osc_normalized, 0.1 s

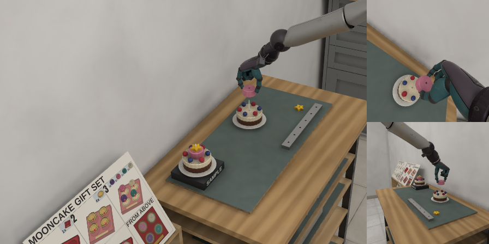R 731 74 153, 0 0 -100, 97 26 0, 27, tips 15 18 124, 15 75 125, 7 45 63, -10 43 56, -22 42 51. Camera -393 1334 1191, 63 -52 -57, -68 -73 -8

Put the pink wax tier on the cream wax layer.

[0.001, -0.003, -0.002, -0.001, -0.009, 0.009, 0.75, 0.000, 0.000, 0.000, 0.000, 0.000, 0.000, 0.000, 0.000, 0.000, 0.000, 0.000, 0.000, 0.000, 0.000, 0.000]
